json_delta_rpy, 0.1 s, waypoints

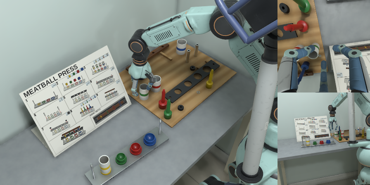R 443 315 121, -1 1 -100, 46 89 0, 55, tips 0 -36 147, 31 18 147, -30 18 147. Base. Camera -393 835 1128, 59 -36 -73, -53 -85 0

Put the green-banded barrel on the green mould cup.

{"arm": {"position": {"x": 30.4, "y": -39.9, "z": -0.5}, "rotation": {"roll": -0.3, "pitch": -0.2, "yaw": 0.0}, "grip": 0.40, "thumb": {"thumb_x": 0.0, "thumb_y": -0.1, "thumb_z": 0.0}, "index": {"index_x": 1.0, "index_y": 0.6, "index_z": 0.0}, "middle": {"middle_x": 0.0, "middle_y": -0.1, "middle_z": 0.1}}}
